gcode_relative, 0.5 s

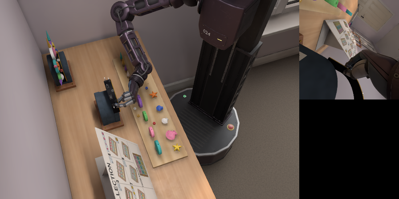R 538 -159 166, 93 -35 -12, 37 92 13, 0, tips 14 34 104, 21 43 106, 6 43 106, -8 36 47, -18 35 42. Base. Camera 947 365 1215, -41 -35 -84, -65 76 0

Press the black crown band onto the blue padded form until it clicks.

G91 G1 X0.0 Y-0.1 Z-2.6
M100 (thumb) -2.1 -11.1 6.3
M100 (index) 1.9 6.4 3.3
M100 (middle) 0.6 5.8 3.4
